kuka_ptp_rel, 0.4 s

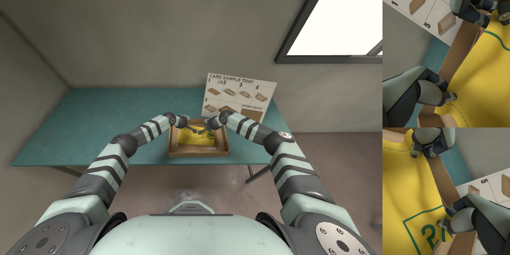R joints 67 23 95 71 47 38 -74, 594 -109 854, -5 -11 -99, 98 19 -8, 0, tips 12 33 104, 18 44 106, 3 46 107, -11 38 102. L joints 63 11 100 58 36 40 -89, 625 35 850, 4 9 -100, -97 26 -1, 0, tips 12 -30 105, 18 -42 106, 3 -43 106, -11 -39 103. Torso joints 827. Base. Head 0 55. Camera 129 -1 1549, 57 0 -82, 0 -100 0

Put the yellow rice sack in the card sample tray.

R: PTP_REL {A1 3.30, A2 3.17, A3 2.31, A4 8.59, A5 8.39, A6 1.78, A7 6.66}
L: PTP_REL {A1 2.41, A2 3.58, A3 3.15, A4 10.18, A5 8.98, A6 4.59, A7 6.56}
